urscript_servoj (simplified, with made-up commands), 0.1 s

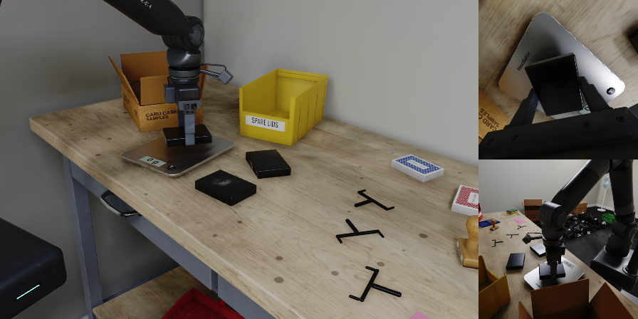R joints -63 25 18 100 -9 57 35, 173 547 953, 0 -1 -100, 77 -64 1, 72. Camera 827 -228 1354, -50 76 -42, 83 55 1
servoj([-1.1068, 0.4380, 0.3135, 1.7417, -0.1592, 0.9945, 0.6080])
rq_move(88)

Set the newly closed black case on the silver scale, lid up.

servoj([-1.1146, 0.4599, 0.3108, 1.7565, -0.1669, 0.9568, 0.6189])
rq_move(110)
